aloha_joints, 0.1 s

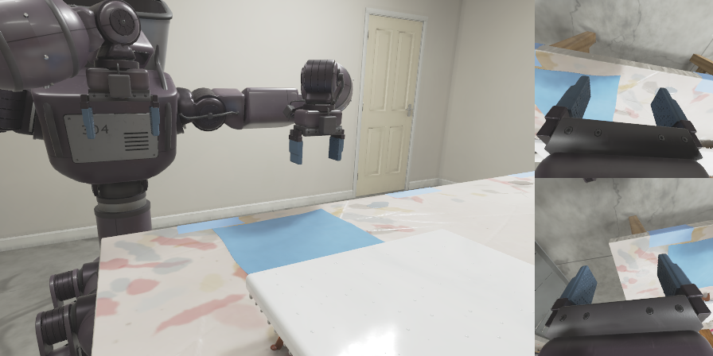R joints 112 39 -52 123 -75 107 -68, 464 17 1089, -2 0 -100, 0 100 0, 94. L joints 11 92 28 127 100 -101 42, 486 414 1017, -3 0 -100, 0 100 0, 94. Torso joints 135. Camera 1105 4 1147, -88 41 -24, 42 91 1
[0.194, 1.601, 0.491, 2.224, 1.739, -1.771, 0.734, 1.00, 1.947, 0.672, -0.903, 2.155, -1.310, 1.864, -1.187, 1.00, 0.135]

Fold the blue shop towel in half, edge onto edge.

[0.186, 1.532, 0.661, 2.274, 1.744, -1.863, 0.756, 1.00, 2.020, 0.649, -0.854, 2.198, -1.283, 1.911, -1.096, 1.00, 0.111]
